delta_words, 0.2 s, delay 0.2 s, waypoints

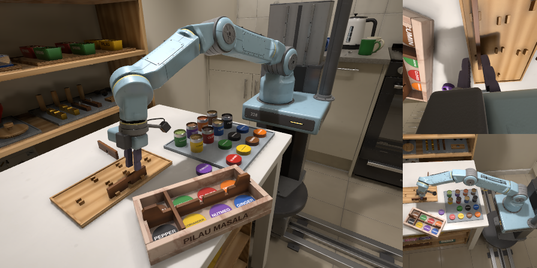R -179 331 481, -8 99 -14, -85 0 53, 19. Base. Camera 400, -2 46 89, 100 3 0

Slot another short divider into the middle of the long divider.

R left 6 down 4 away 6 tipaway 1 cw 3 tipright 1 B500501500
